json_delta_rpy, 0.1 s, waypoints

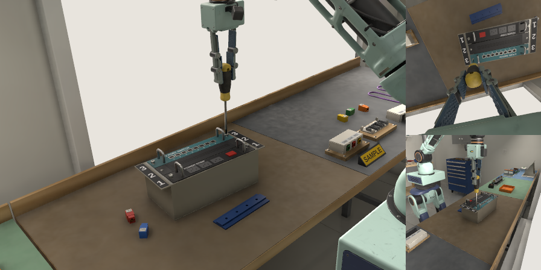R 633 -124 293, 0 1 -100, 4 100 1, 31. Base. Camera -154 602 639, 70 -57 -44, -65 -76 -6

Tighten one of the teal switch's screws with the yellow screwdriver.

{"arm": {"position": {"x": 0.6, "y": 0.6, "z": -5.0}, "rotation": {"roll": 0.0, "pitch": 0.4, "yaw": -17.0}, "grip": 0.00}}
